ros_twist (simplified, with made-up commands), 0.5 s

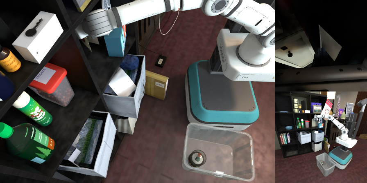R 133 -795 888, -57 -54 -62, -68 73 -2, 0. Camera 736 -510 1438, -49 -7 -87, -6 100 -5

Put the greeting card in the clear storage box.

twist: {linear: {x: 0.077, y: 0.044, z: 0.000}, angular: {x: 0.00, y: 0.00, z: -0.02}}
gripper: {position: 0.000}
